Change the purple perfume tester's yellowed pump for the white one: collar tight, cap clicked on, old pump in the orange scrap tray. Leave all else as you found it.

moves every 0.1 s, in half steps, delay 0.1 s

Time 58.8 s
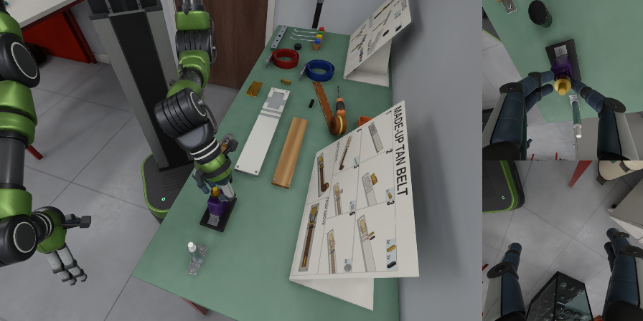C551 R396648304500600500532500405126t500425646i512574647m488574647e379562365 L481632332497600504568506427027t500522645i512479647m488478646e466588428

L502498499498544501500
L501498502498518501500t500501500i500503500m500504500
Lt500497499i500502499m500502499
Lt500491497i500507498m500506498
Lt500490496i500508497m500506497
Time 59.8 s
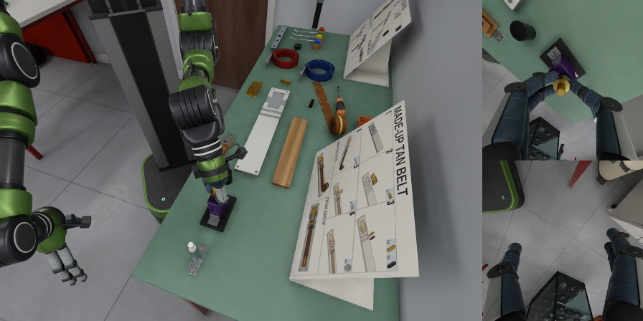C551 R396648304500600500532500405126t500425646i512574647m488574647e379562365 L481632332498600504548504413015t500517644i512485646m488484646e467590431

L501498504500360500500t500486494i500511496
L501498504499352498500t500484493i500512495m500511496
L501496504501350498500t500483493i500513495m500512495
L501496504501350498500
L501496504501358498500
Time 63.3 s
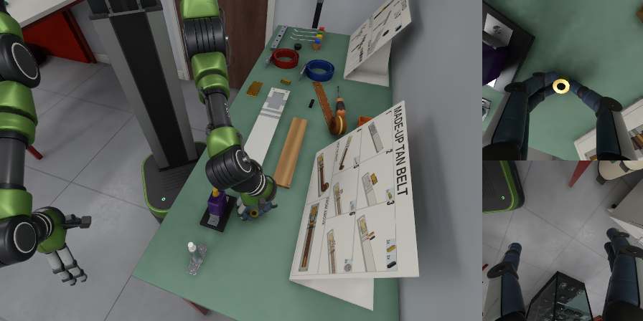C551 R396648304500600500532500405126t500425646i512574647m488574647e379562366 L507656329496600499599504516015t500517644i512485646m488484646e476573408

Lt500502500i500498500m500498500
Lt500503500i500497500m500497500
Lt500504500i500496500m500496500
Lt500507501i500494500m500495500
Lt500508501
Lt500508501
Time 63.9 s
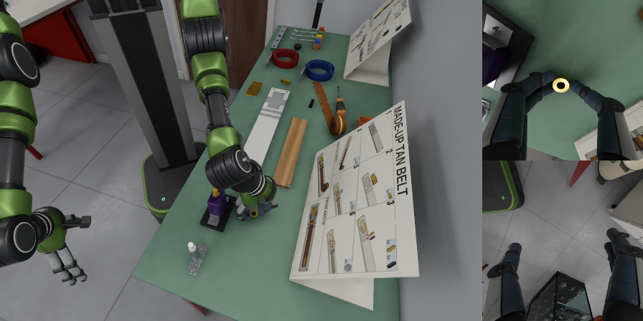C551 R396649304500600500532500405126t500425646i512574647m488574647e379562365 L506656329496600499599504516026t500521644i512479646m488478646e475573408

L501494504t500504501i500501500m500501500
L501482504500504500500
L501458502500508500500t500500501
L499428502501514502500t500497500
L497402503501520502500t500496500
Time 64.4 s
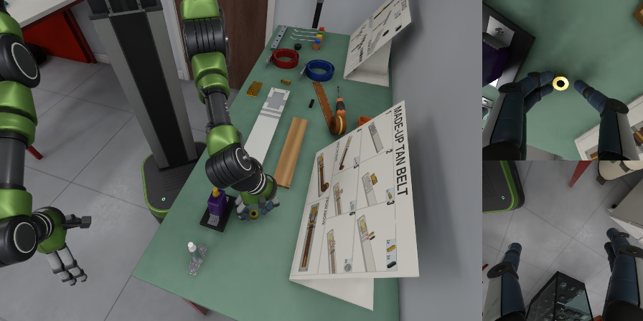C551 R396649304500600500532500405126t500425646i512574647m488574647e379562365 L507652329496600499599504513031t500526645i512479646m488478646e475575410

L495386504501524502500t500497500
L483386505501526502500
L464394506501526502500
L440406507501526504500
L415420510501526504500
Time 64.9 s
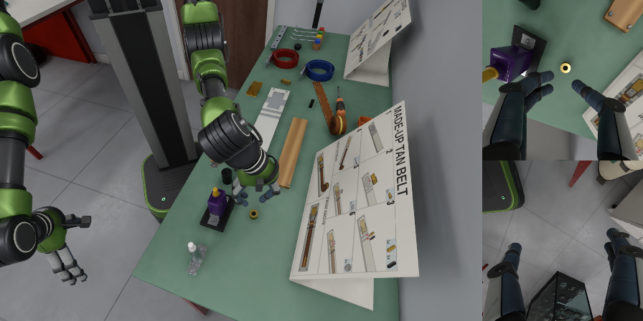C551 R396648304500600500532500405126t500425646i512574647m488574647e379562365 L503631329495600500600505497027t500523645i512479646m488479646e473579415

L401438512501526504500
L400454513501526502500
L412480511501524502500
L434512509501520502500
L458534506501514502500
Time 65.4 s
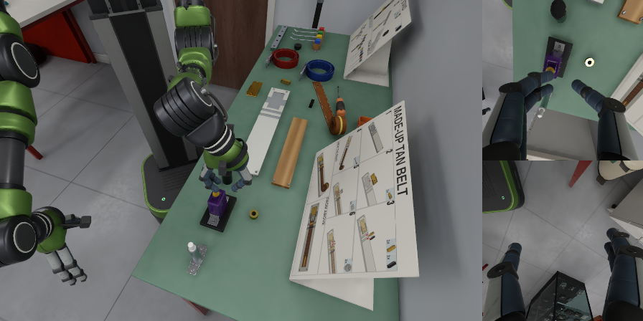C551 R396648304500600500532500405126t500425646i512574647m488574647e379562365 L485621331493600501598507479027t500523645i512479646m488479646e466582419

L480542504501510502500
L492534502
L499520502
L499508502
hold
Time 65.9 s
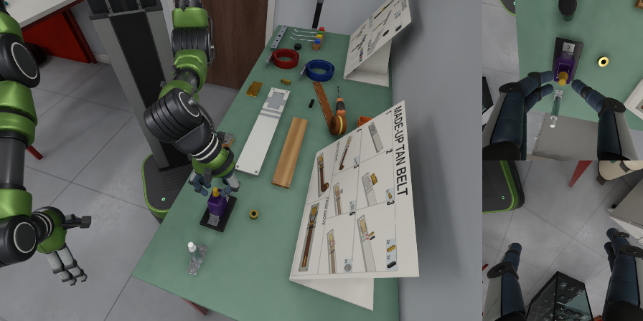C551 R396648304500600500532500405126t500425646i512574647m488574647e379562365 L481627331493600502596508474027t500523645i512479646m488479646e465583420

hold
hold
L501500502t500496500i500504500m500503500
L501502502t500495500m500504500
L501502502t500496500
L501502502t500497499
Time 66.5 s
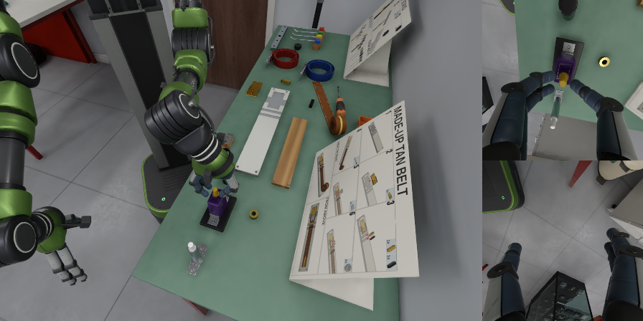C551 R396649304500600500532500405126t500425646i512574647m488574647e379562365 L481628331492600502596508474021t500519645i512482646m488481646e465583420

Lt500499500
L501500502t500495500i500504500m500504500
hold
Lt500496500i500504500
Lt500495500i500504500m500504500
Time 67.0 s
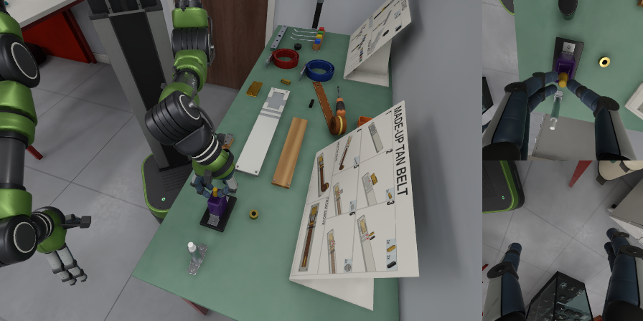C551 R396648304500600500532500405126t500425646i512574647m488574647e379562365 L481629331492600502596508474011t500514645i512486646m488486646e465583420

Lt500495500i500504500m500504500
Li500504500
Lt500501500i500499500m500504500
Lm500504501
hold
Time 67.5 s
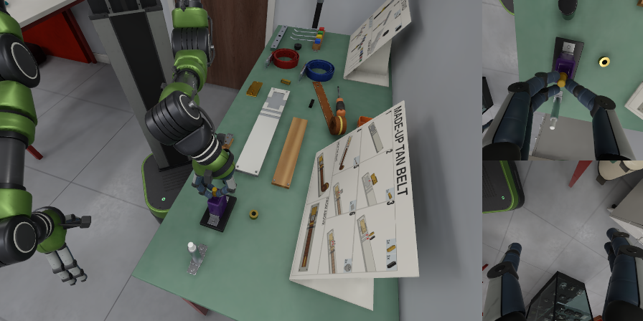C551 R396648304500600500532500405126t500425646i512574647m488574647e379562365 L481629331492600502596508474006t500512646i512487647m488490646e465583420

Lm500505500
Lt500497499i500502499m500501499
Lt500495498i500504499m500502498
Lt500497500i500503500m500502500
Lt500499500i500501500m500501500
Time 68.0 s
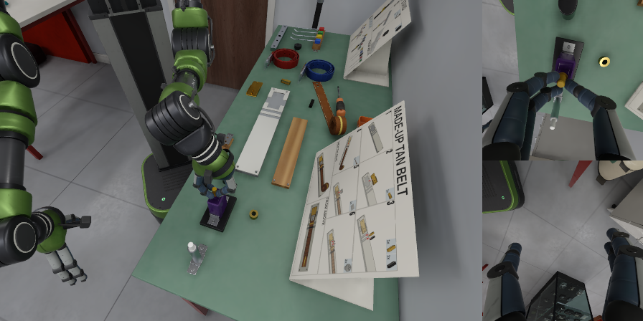C551 R396648304500600500532500405126t500425646i512574647m488574647e379562365 L481629331492600502596508474003t500510645i512487646m488494646e465583420

Lt500498499i500503499m500503500
Lm500502499
Lt500496498i500505498m500503499
hold
L501496502t500497499
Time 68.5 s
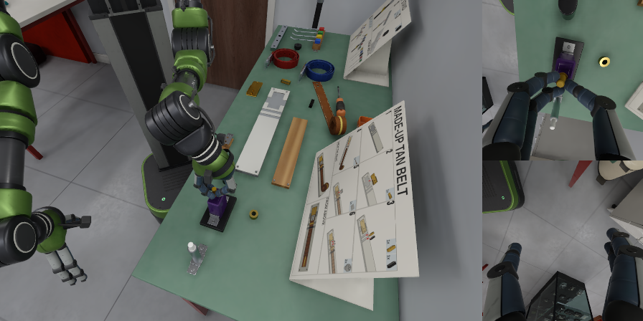C551 R396649304500600500532500405126t500425646i512574647m488574647e379562365 L481629331492600502596508474001t500510645i512487647m488497645e465583420

L501486502
L501470502
L501444502
L499418502
L499398502498498501500
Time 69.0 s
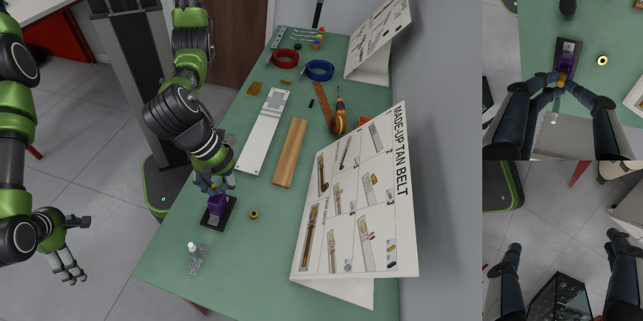C551 R396649304500600500532500405126t500425646i512574647m488574647e379562365 L481623330492600502596508474000t500510645i512487647m488498645e465583420

L501386504
L508386512497496503500
L519394524493492504500
L543420546491490505500
L564448569489488505500
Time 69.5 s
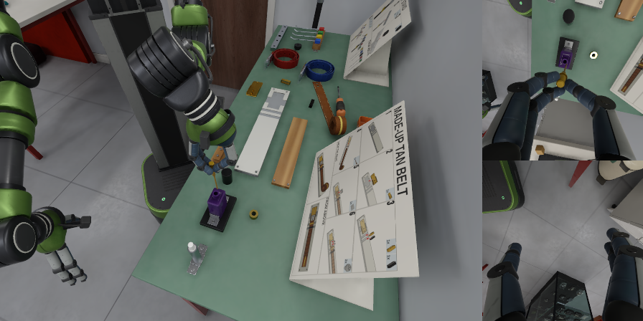C551 R396649304500600500532500405126t500425646i512574647m488574647e379562365 L483602332491600499597508477000t500510645i512487647m488498645e466581416

L585476590489486505500
L596492601487486506500
L602500608488486503500
L602504608487486504500
L603504610488486503500
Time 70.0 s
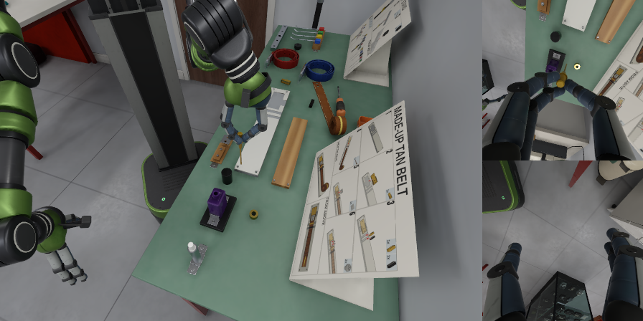C551 R396648304500600500532500405126t500425646i512574647m488574647e379562365 L502598352488599488598510486000t500510645i512487647m488498645e473589431

L603506610489486505500
L603504610488486503500
L603506610487486504500
L603506610487486504500
L601506610487486504500
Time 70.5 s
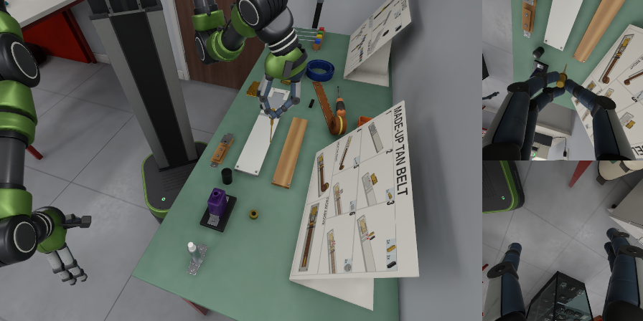C551 R396648304500600500532500405126t500425646i512574647m488574647e379562365 L521599371486597479599512493000t500510645i512487647m488498645e477594444

L600504608488486503500
L600504608488486503500
L602504608488486503500
L604506607487486504500
L605508596487486504500
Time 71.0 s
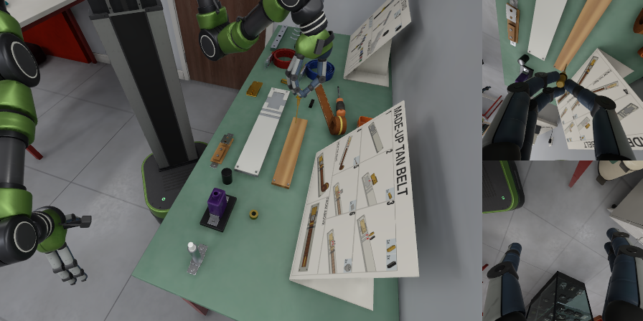C551 R396648304500600500532500405126t500425646i512574647m488574647e379562365 L543600395486594468599516503000t500510645i512487647m488498645e481596458

L612510582487486504500
L620514554487486504500
L630520531488486503500
L636524510488486503500
L642526500488486503500
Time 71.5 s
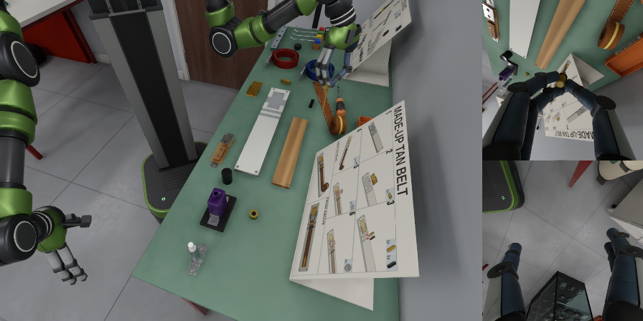C551 R396648304500600500532500405126t500425646i512574647m488574647e379562365 L565603405486590459598520509000t500510645i512487647m488498645e488595460

L642526494487486504500
L642526494486486502500
L641526492486486502500
L640528493486484502500
L633534490487484504500
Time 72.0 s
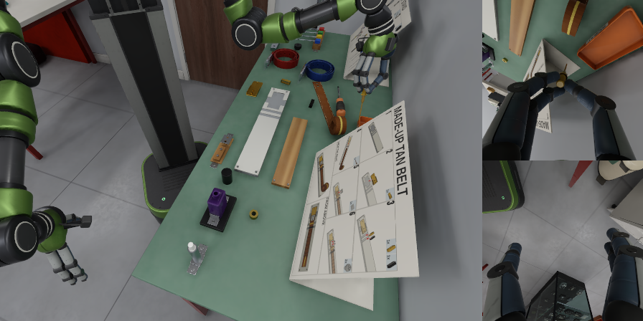C551 R397648304500600500532500405126t500425646i512574647m488574647e379562365 L594609404487585450596524516000t500510645i512487647m488498645e506587457

L619544492487484504500
L588564495488486501500
L557582496488486501500
L527582498490488501500
L510566499
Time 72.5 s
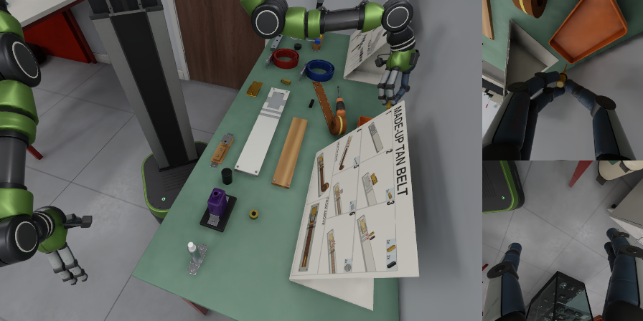C551 R397648304500600500532500405126t500425646i512574647m488574647e379562365 L615622403490580440593530523000t500510645i512487647m488498645e521577456

L500542500
hold
L496506499500498500500
hold
hold
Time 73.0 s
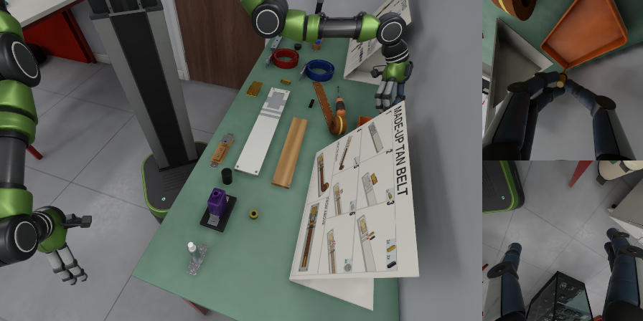C551 R397648304500600500532500405126t500425646i512574647m488574647e379562365 L616628403491579439592530525000t500510645i512487647m488498645e521578456

hold
L496506501
L494518502
L492538502
L493554506
L494564514
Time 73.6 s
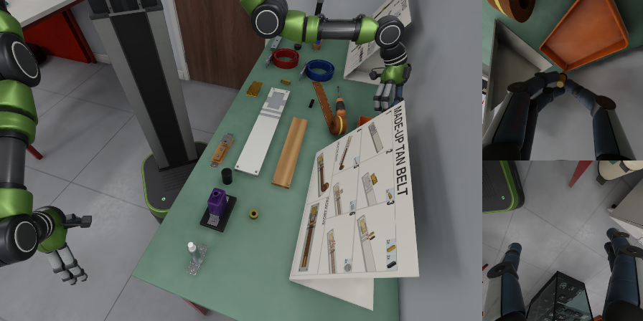C551 R397648304500600500532500405126t500425646i512574647m488574647e379562365 L615631403491579439592530525000t500510645i512487647m488498645e521578456

L496564522
L500558529
L501552533
L501546533
L500542529
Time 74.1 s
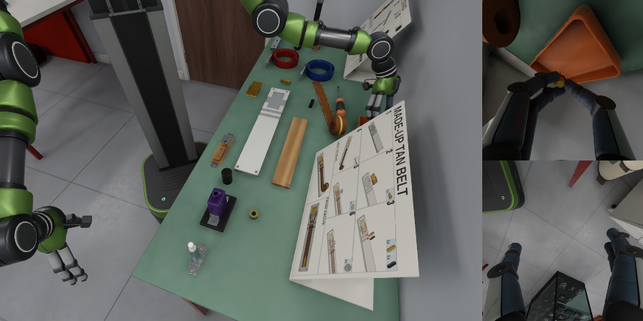C551 R397648304500600500532500405126t500425646i512574647m488574647e379562365 L615643407491579439592530525000t500510645i512487646m488498645e522577458

L499532519
L500520513t500498500i500506498
L498510507i500505498m500499501
L497504505t500499500i500503499
Li500501499m500499500
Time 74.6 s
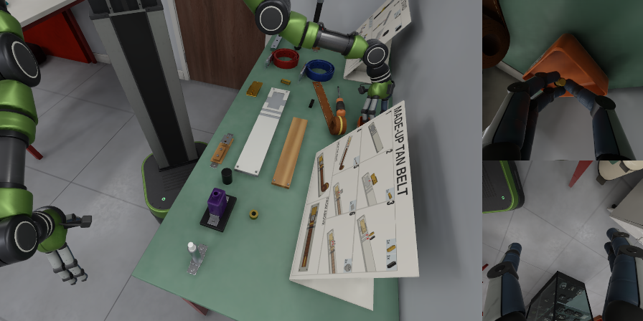C551 R397648304500600500532500405126t500425646i512574647m488574647e379562365 L616650410491579439592530525000t500510645i512488646m488499645e523576459

L497500503t500500499i500499500
L499500502t500502499i500498500m500497500
Lt500504499i500497500m500496500
Lt500505500i500496500m500494501
Lt500506501i500494500m500487502
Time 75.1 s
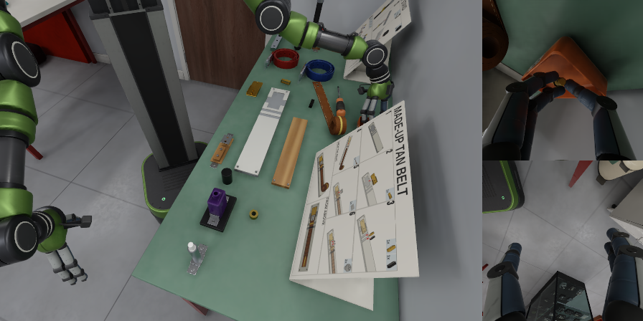C551 R397648304500600500532500405126t500425646i512574647m488574647e379562365 L616651411491579439592530525004t500512645i512485647m488497645e524576459

Li500498500
Lm500491501
Lt500502500m500495500
Lm500497500
L494496502
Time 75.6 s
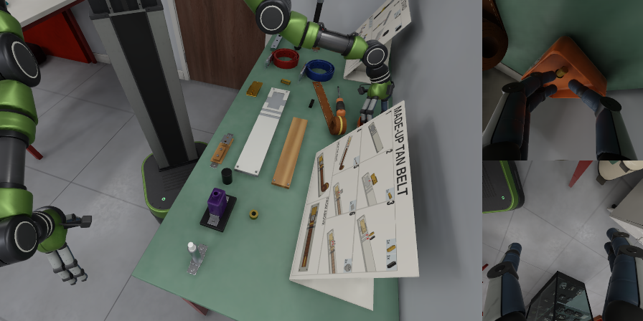C551 R397648304500600500532500405126t500425646i512574647m488574647e379562365 L616651411491579439592530525018t500518645i512482647m488484646e524576459

hold
hold
L496496499
hold
hold
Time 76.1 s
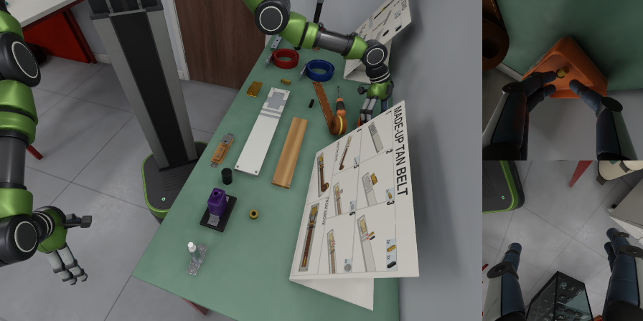C551 R397648304500600500532500405126t500425646i512574647m488574647e379562365 L616651411491579439592530525019t500519645i512482647m488483646e523576459

hold
L499482502499502498500t500504500i500496500m500496500
L498462501501506498500
L494432502505512494500
L487408498507516494500
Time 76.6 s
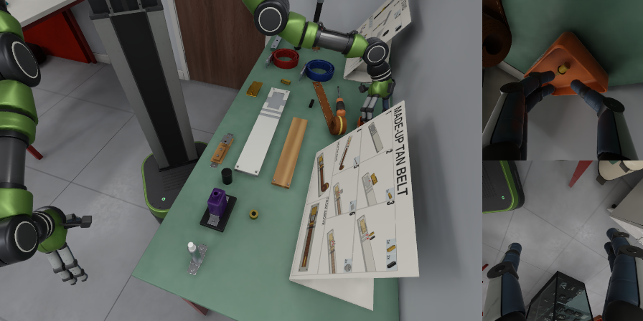C551 R397648304500600500532500405126t500425646i512574647m488574647e379562365 L616647411491579440593529524025t500522645i512479647m488480646e523577459

L464402492508520493500
L441406482508522493500
L409424474510524493500
L388436466510524493500
L373448464510524493500
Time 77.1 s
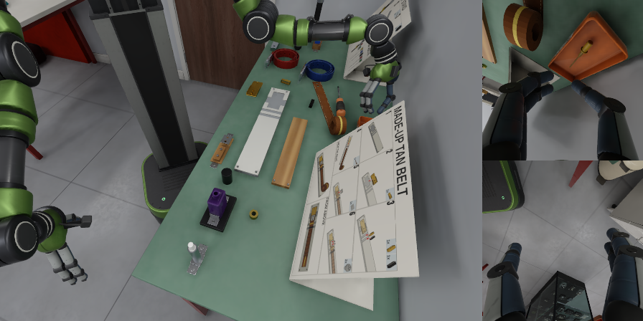C551 R397648304500600500532500405126t500425646i512574647m488574647e379562365 L604629407487584447597522511027t500523645i512478647m488479646e511585459

L366452462508524493500
L366454462508526493500
L366454462508526493500
L365454460511526495500
L365458458511524495500
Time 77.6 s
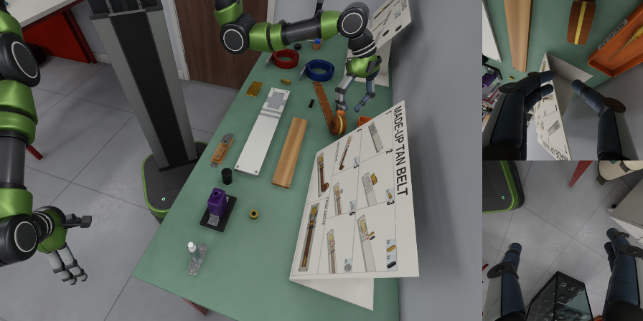C551 R397648304500600500532500405126t500425646i512574647m488574647e379562365 L580621400484588455599517497027t500523645i512478647m488479646e497592459

L369464451511524495500
L374472441508524493500
L382484426508526493500
L389496414508524493500
L395504406510524493500
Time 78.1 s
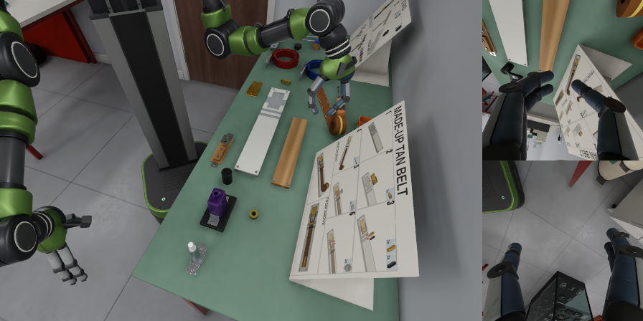C551 R396648304500600500532500405126t500425646i512574647m488574647e379562365 L553615386482592465597512481027t500523645i512478647m488479646e483596457

L398506401510524493500
L397508399510524493500
L397508399508524493500
L397508399508524493500
L398508401508524493500
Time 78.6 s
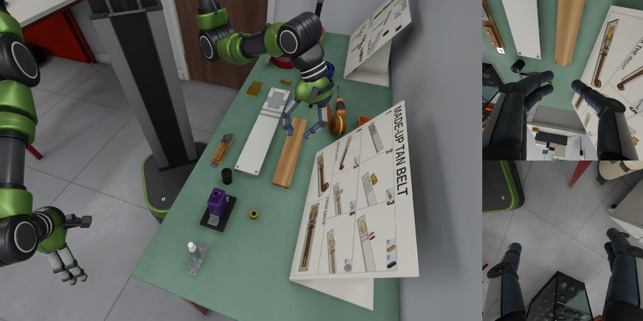C551 R396648304500600500532500405126t500425646i512574647m488574647e379562365 L533617365482595476593509465027t500523645i512478647m488479646e480595450

L396508399508524493500
L397506399508524493500
L397508399508524491500
L397506399510524491500
L397508399510524491500
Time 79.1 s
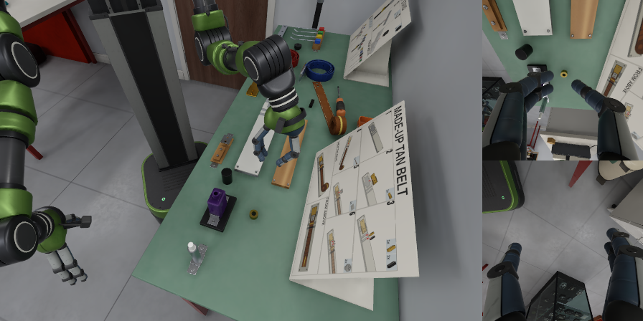C551 R396648304500600500532500405126t500425646i512574647m488574647e379562365 L515619347483597484588508452027t500523645i512478647m488479646e477593441

L396506399508524493500
L398508401508524493500
L398508401508524493500
L398508401508522491500
L397506399508522491500
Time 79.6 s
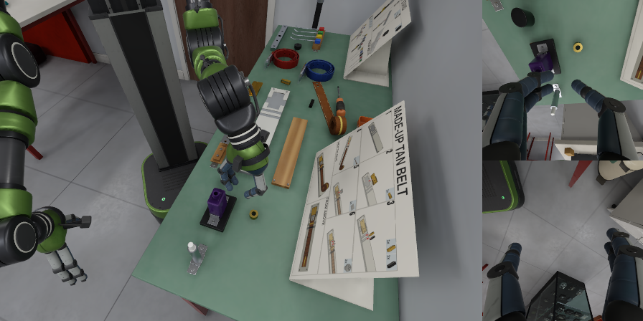C551 R396648304500600500532500405126t500425646i512574647m488574647e379562365 L495621326487599494579507439027t500523645i512478647m488479646e473586425

L396506401508524491500
L398508401508524493500
L407514409508524493500
L418518420508522493500
L439522443507516494500
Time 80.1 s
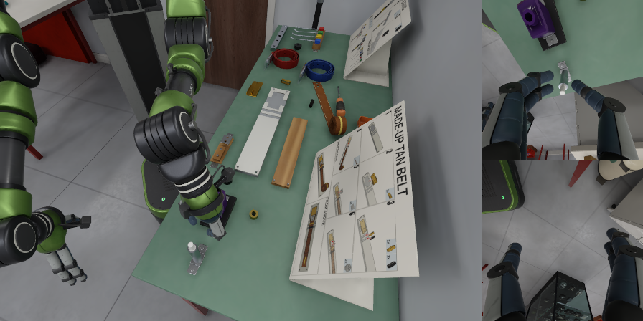C551 R396649304500600500532500405126t500425646i512574647m488574647e379562366 L474624304492600504567508426027t500523645i512478647m488479646e464567402

L461522466503512495500
L482516487
hold
L499500502
hold
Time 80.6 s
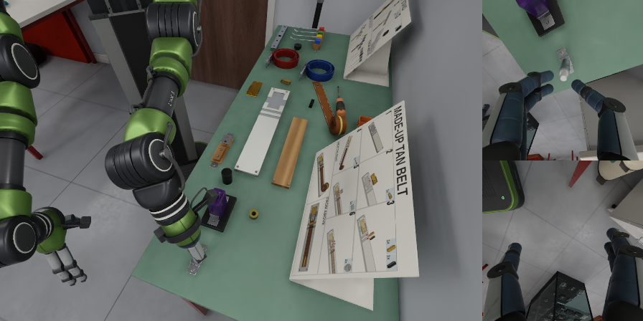C551 R396649304500600500532500405126t500425646i512574647m488574647e379562366 L469627299495600506563508423027t500523645i512478647m488479646e462560396

hold
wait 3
L504498507
hold
hold
hold
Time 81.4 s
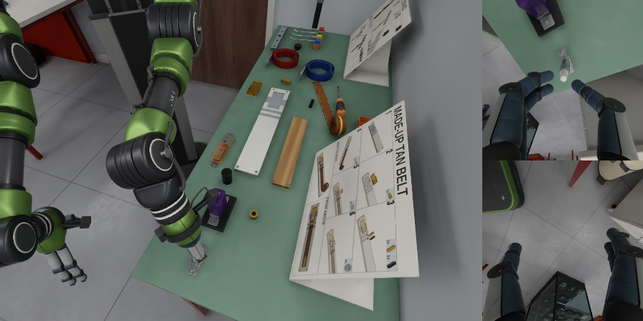C551 R396649304500600500532500405126t500425646i512574647m488574647e379562366 L469627299495600506563508423027t500523645i512478647m488479646e462560396

L501502502t500498500i500502500m500502500
L498510501m500501500
L495518497t500496499i500503499m500503499
L495526497t500499500i500501500m500500501
L496526501t500497499i500503499m500503499
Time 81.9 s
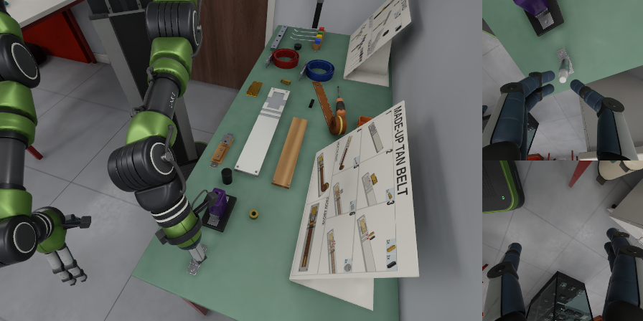C551 R396649304500600500532500405126t500425646i512574647m488574647e379562366 L469630299495600506563508423022t500520645i512480646m488480646e462559395

L499522502t500498501i500502501m500502501
Lt500499500i500501500m500502500
Lt500497499i500502499m500502499
Lt500499500i500501500m500501500
Lt500497500i500503500m500504500
Lt500497501i500503501
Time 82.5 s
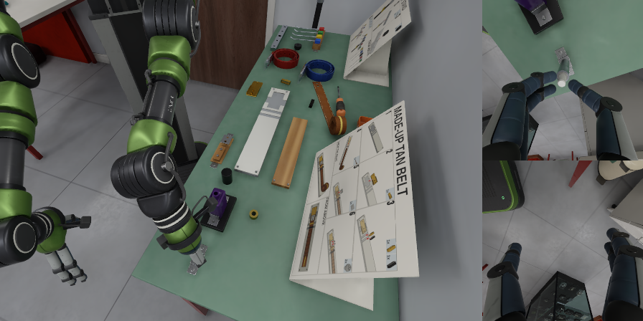C551 R396649304500600500532500405126t500425646i512574647m488574647e379562366 L468633298495600506563508423017t500517645i512483646m488483646e461556393

Lt500496500i500504500m500504500
Lt500496500i500504500m500505500
Lt500496500i500505500
Lt500496500m500505500
Lt500501500i500499500m500505500
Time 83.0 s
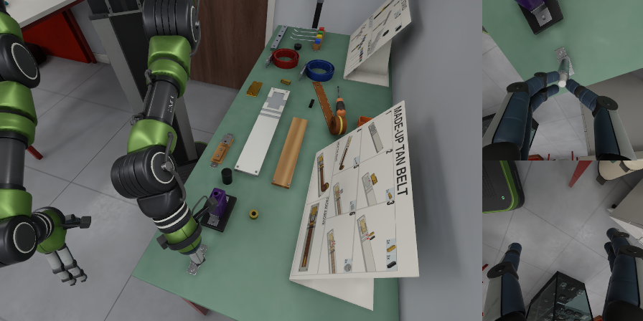C551 R396649304500600500532500405126t500425646i512574647m488574647e379562366 L468633298495600506563508423007t500512645i512487647m488489646e461556393

Li500499500m500505500
Lm500505500
Lt500496499i500504499m500501499
Lt500494499i500505499m500501499
hold
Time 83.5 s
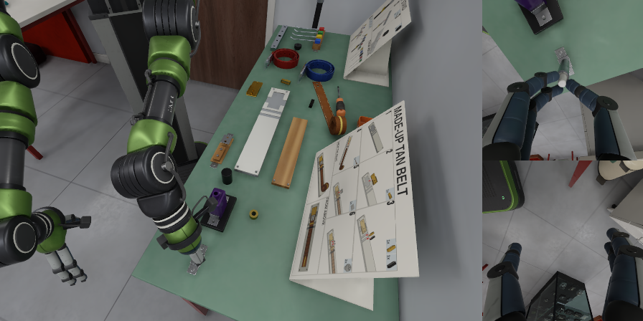C551 R396649304500600500532500405126t500425646i512574647m488574647e379562366 L468633298495600506563508423005t500513645i512487647m488495646e461556393

Lt500496499
Li500506498
hold
hold
L500486506
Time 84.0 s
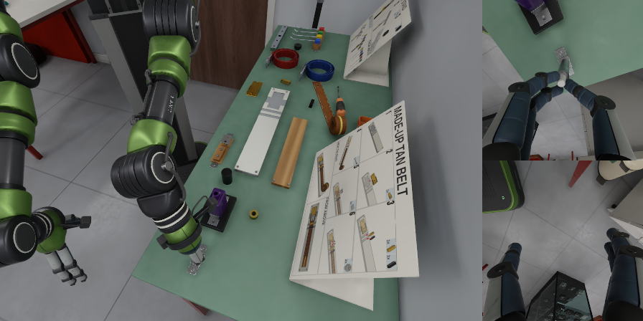C551 R396649304500600500532500405126t500425646i512574647m488574647e379562366 L468633298495600506563508423002t500510645i512488647m488495646e461556393

L502470506
L501444504
L502420506
L502398506
L500386506
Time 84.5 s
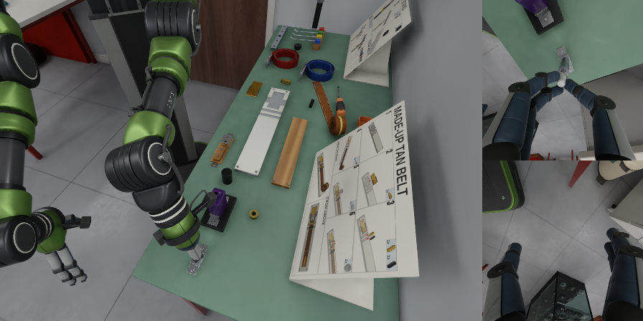C551 R396649304500600500532500405126t500425646i512574647m488574647e379562366 L468627298495600506563508423002t500510645i512488647m488495646e461559395

L503382510502502499500
L505386517
L514410542
L525442570501502502500
L537480599501504502500
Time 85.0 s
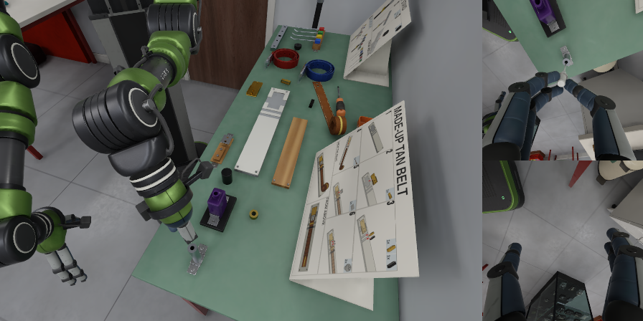C551 R396649304500600500532500405126t500425646i512574647m488574647e379562366 L469603301495600506563507422002t500510645i512488647m488495646e462564399

L545506618
L550520627
L549524623502502499500
L538522601
L528518575502502499500
